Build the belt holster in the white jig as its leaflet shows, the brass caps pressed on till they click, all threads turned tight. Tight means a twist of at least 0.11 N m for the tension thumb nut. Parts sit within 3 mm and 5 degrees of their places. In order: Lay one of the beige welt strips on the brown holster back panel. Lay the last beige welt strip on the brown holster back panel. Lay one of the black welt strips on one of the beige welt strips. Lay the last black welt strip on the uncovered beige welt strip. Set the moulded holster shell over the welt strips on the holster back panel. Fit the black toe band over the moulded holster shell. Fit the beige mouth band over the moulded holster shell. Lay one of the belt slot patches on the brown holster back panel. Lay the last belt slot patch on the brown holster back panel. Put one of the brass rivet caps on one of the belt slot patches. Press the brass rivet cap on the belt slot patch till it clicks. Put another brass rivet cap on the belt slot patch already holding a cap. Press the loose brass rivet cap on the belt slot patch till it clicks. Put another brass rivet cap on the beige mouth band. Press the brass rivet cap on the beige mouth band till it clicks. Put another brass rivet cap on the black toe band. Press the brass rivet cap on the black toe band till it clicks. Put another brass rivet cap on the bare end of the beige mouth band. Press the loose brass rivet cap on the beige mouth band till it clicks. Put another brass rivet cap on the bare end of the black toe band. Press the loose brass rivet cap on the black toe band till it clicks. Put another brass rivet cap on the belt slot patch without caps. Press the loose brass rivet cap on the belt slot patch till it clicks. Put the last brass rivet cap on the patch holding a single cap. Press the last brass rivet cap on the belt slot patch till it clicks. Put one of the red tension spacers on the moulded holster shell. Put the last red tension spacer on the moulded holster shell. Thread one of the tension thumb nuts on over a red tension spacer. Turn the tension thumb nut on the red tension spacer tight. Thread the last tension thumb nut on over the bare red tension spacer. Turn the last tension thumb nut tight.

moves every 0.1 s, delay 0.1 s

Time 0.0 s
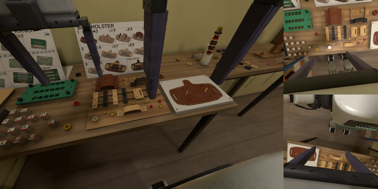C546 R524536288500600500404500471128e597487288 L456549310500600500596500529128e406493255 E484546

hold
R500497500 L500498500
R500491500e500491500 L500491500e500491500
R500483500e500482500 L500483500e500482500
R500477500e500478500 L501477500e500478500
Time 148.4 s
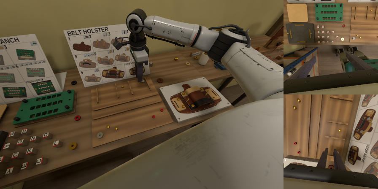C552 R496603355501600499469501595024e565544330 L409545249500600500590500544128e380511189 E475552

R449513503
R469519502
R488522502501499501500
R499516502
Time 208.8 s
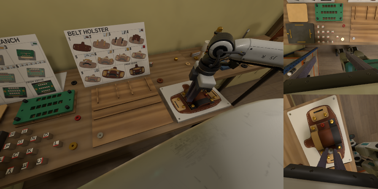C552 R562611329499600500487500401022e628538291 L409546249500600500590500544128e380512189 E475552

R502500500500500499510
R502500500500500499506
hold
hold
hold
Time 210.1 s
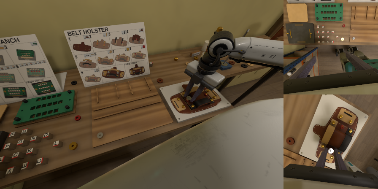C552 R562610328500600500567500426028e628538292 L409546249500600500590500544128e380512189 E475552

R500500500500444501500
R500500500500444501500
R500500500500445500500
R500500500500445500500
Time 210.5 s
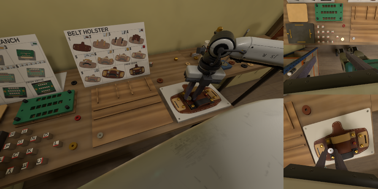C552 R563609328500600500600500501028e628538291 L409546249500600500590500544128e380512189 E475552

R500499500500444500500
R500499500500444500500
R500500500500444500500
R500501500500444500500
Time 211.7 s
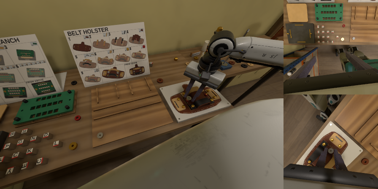C552 R562609328500600500423500564028e628538291 L409546249500600500590500544128e380512189 E475552

R500501500500444500500
R500502500500445500500
R500503500500445500500
R500502500500457500500
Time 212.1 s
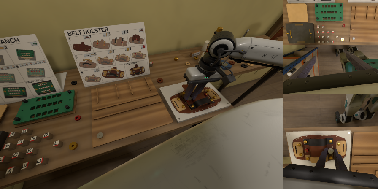C552 R562610328500600500403500475028e628538291 L409546249500600500590500544128e380512189 E475552

R500501500500479500500
hold
hold
R500501501500500500472
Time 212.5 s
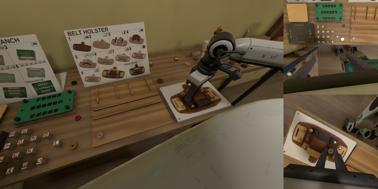C552 R562610328500600500420500440028e628538291 L409546249500600500590500544128e380512189 E475552

hold
hold
hold
R500500500500504500500
R500500500500524500500
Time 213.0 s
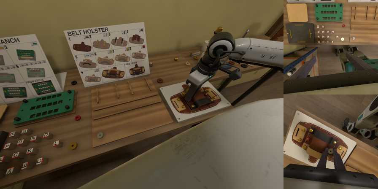C552 R562610328500600500421500439022e628538292 L409546249500600500590500544128e380512189 E475552

R500501500500545500500
R500501501500554500500
R500500501500555500500
R501501501500556500500
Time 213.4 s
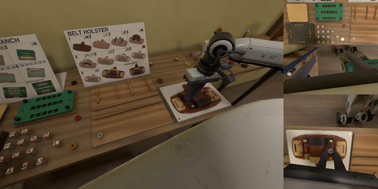C552 R562610328500600500400500491022e628538292 L409546249500600500590500544128e380512189 E475552

R501501501500556500500
R501501501500556500500
R501500501500556500500
R501500500500556500500
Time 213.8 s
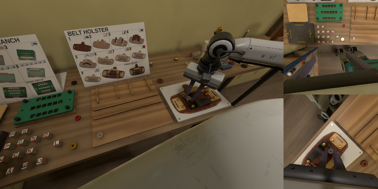C552 R562610329500600500420500560022e628538292 L409546249500600500590500544128e380512189 E475552

R501501500500556499500
R501500500500556499500
R501500500500556500500
R501500500500556500500
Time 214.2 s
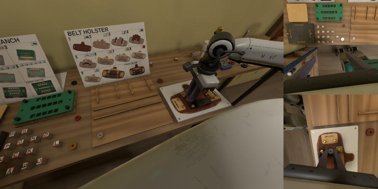C552 R562610329500600500492500600022e628538292 L409546249500600500590500544128e380512189 E475552

R501500500500556499500
R501500500500556499500
R501500500500555500500
R501500500500555500500
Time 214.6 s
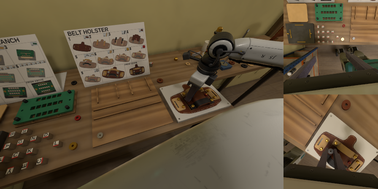C552 R562610329500600500577500564022e628538291 L409546249500600500590500544128e380512189 E475552

R501500499500556500500
R501500499500556500500
R501500499499556500500
R500500499499556500500
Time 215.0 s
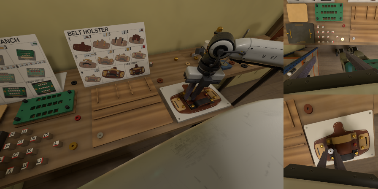C552 R562610329500600500599501485022e628538291 L409546249500600500590500544128e380512189 E475552

R500500499500556499500
R500500499500555499500
R500500500499555500500
R500500500499556500500
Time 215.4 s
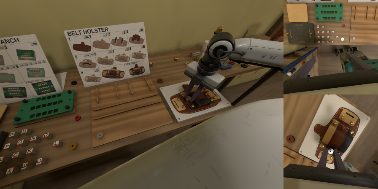C552 R562610329500600500555500416022e628538291 L409546249500600500590500544128e380512189 E475552

R500500500500552500500
R500500500500532500500
R500500500500512500500
hold
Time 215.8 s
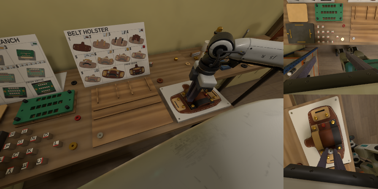C552 R562610328500600500488500401022e628538291 L409546249500600500590500544128e380512189 E475552

hold
R500500500500499500510
R500500500500500500506
R500500500500500500500
hold
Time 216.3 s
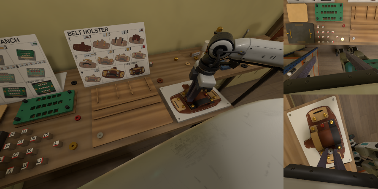C552 R562610328500600500486500401022e628538291 L409546249500600500590500544128e380512189 E475552

hold
hold
R500500500500496500500
R500499500500477500500
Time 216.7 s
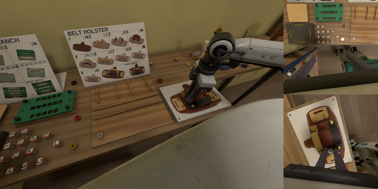C552 R562610328500600500487500401028e628538291 L409546249500600500590500544128e380512189 E475552

R500498500500456500500
R500497500500446500500
R500498500500444500500
R500499500500444500500
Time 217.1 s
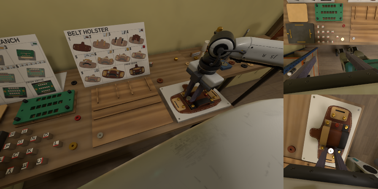C552 R562609329500600500550500413028e628538291 L409546249500600500590500544128e380512189 E475552

R500500500500444500500
R500500500500444500500
R500500500500444500500
R500500500500444500500
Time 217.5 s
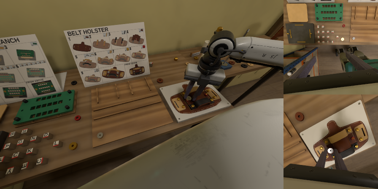C552 R563609328500600500598500480028e628538291 L409546249500600500590500544128e380512189 E475552

R500500500500445500500
R500500500500445500500
R500500500500444500500
R500500500500444500500
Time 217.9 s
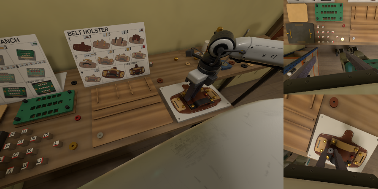C552 R562609328500600500580500560028e628538291 L409546249500600500590500544128e380512189 E475552

R500500500500444500500
R500500500500444500500
R500499500499444500500
R500499500499445500500
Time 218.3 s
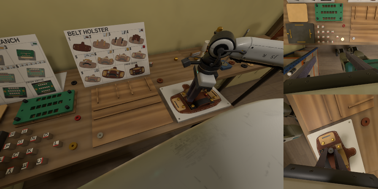C552 R563609328500600500508500600028e628538291 L409546249500600500590500544128e380512189 E475552

R500500500500445500500
R500500500500444500500
R500500500500444500500
R500501500500444500500
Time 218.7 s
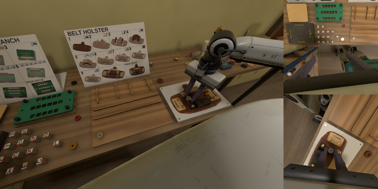C552 R562609329500600500431500572028e628538291 L409546249500600500590500544128e380512189 E475552

R500501500500444500500
R500500500500444500500
R500501500500445500500
R500502500500445500500
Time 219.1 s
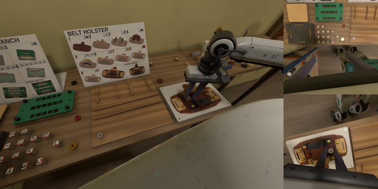C552 R563609328500600500400500496028e628538291 L409546249500600500590500544128e380512189 E475552

R500503500500448500500
R500502500500467500500
hold
hold
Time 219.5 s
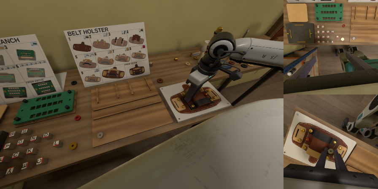C552 R563610328500600500419500441028e628538291 L409546249500600500590500544128e380512189 E475552

R500501501500500500500
hold
hold
R500501501500500500472
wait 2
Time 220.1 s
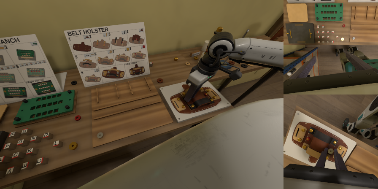C552 R563610328500600500420500439028e628538292 L409546249500600500590500544128e380512189 E475552

hold
hold
hold
R500501500500504500500
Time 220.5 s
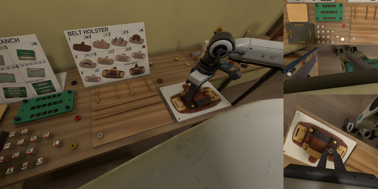C552 R562610329500600500421500439022e628539292 L409546249500600500590500544128e380512189 E475552

R500501500500524500500
R500501501500545500500
R500501501500554500500
R500501501500556500500
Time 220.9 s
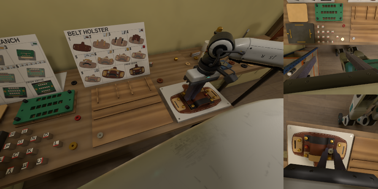C552 R562610329500600500402500480022e628539292 L409546249500600500590500544128e380512189 E475552

R501501501500557500500
R501501501500556500500
R501501501500556500500
R501501501500556500500
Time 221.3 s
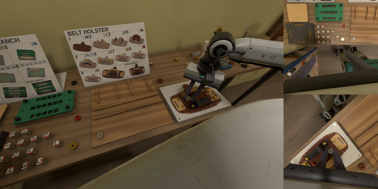C552 R562610329500600500420500560022e628538292 L409546249500600500590500544128e380512189 E475552

R501501501500556499500
R501501501500556499500
R501501500500556500500
R501501500500556500500
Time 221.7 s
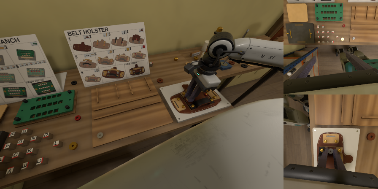C552 R562610329500600500481500598022e628539292 L409546249500600500590500544128e380512189 E475552

R501501500500556499500
R501501500500556499500
R501501500500556500500
R501501500500556500500
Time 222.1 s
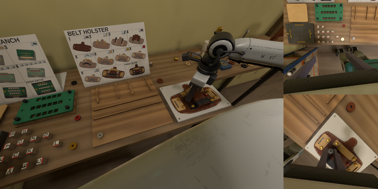C552 R562610329500600500569500572022e628539292 L409546249500600500590500544128e380512189 E475552

R501501500500556500500
R501501500500556500500
R501501500500556500500
R501501500500556500500
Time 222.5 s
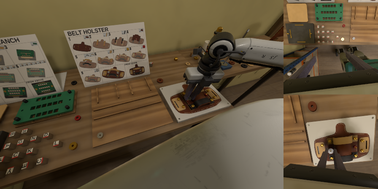C552 R562610329500600500600500506022e628538291 L409546249500600500590500544128e380512189 E475552

R500501500499556500500
R500501500499556500500
R500501500500556500500
R500501500500556500500
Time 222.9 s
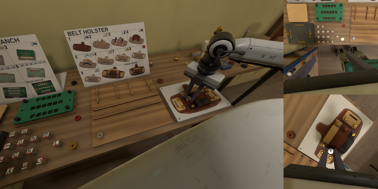C552 R562610329500600500563500422022e628538291 L409546249500600500590500544128e379512189 E475552

R500501500500556500500
R500501500500552500500
R500501500500532500500
R500501500500511500500
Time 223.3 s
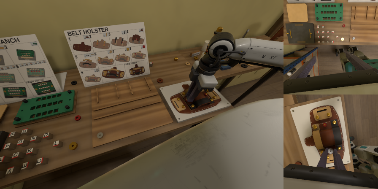C552 R562610329500600500490500401022e628538291 L409546249500600500590500544128e380512189 E475552

hold
hold
R500501500500499500510
R500501500500499500506
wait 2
